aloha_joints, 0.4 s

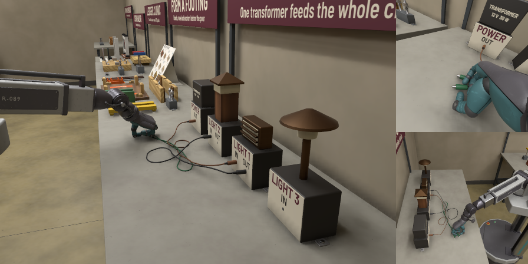R joints -45 79 68 11 -38 16, 480 511 848, -19 31 -93, 87 50 -1, 7, tips 17 29 104, 18 65 104, 6 36 87, -8 32 78, -18 32 70. Torso joints 639. Base. Camera 827 -756 1309, -10 94 -33, 100 9 -2
[-0.787, 1.371, 0.068, 0.199, -0.667, 0.281, 0.07, 0.017, 0.029, 0.104, 0.018, 0.065, 0.104, 0.006, 0.036, 0.087, -0.008, 0.032, 0.078, -0.018, 0.032, 0.070, 0.639, 0.000, 0.000, 0.000]

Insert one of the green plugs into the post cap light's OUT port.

[-0.787, 1.368, 0.069, 0.200, -0.674, 0.282, 0.00, 0.017, 0.034, 0.104, 0.018, 0.061, 0.105, 0.006, 0.037, 0.086, -0.008, 0.032, 0.078, -0.018, 0.032, 0.071, 0.639, 0.000, 0.000, 0.000]
